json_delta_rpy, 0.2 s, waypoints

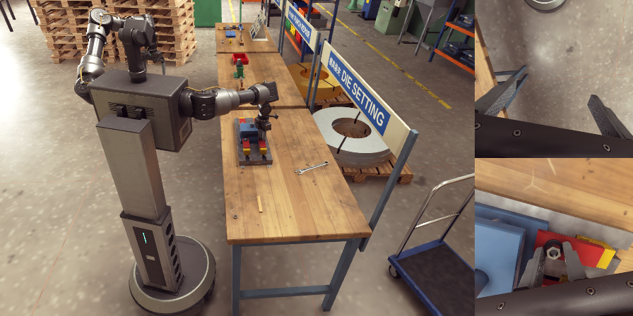R 577 -441 102, 0 0 -100, -69 -72 0, 28. L 590 229 447, 0 0 -100, 0 100 0, 110. Base. Camera -960 -649 1163, 76 18 -62, 24 -97 1

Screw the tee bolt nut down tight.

{"right": {"position": {"x": 0.0, "y": 0.8, "z": 0.6}, "rotation": {"roll": 0.0, "pitch": 0.0, "yaw": 30.6}}, "left": {"position": {"x": 0.0, "y": 0.0, "z": -0.1}}}
